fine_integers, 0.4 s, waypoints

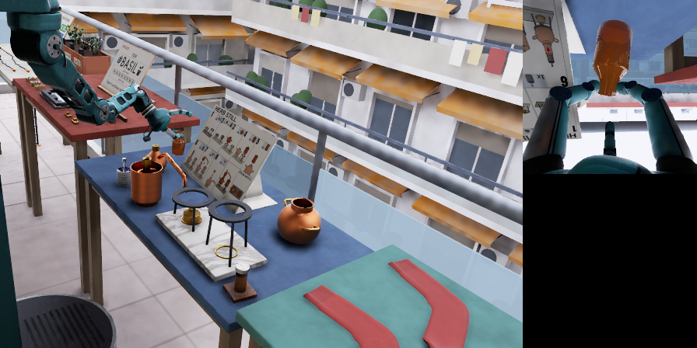R 665 238 138, 83 5 -55, 22 88 41, 66, tips 0 -25 154, 16 9 153, -70 40 153. Base. Camera -281 -1400 822, 60 69 -41, 78 -61 11
66479,23819,13827,4991,21136,3317,6626,0,-2534,15360,1602,925,15321,-6967,4022,15339,0,0,0

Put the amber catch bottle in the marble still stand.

63511,20274,17227,4994,21134,3315,5198,0,-1495,14939,684,372,14870,-7094,4123,15247,-4,1,-1
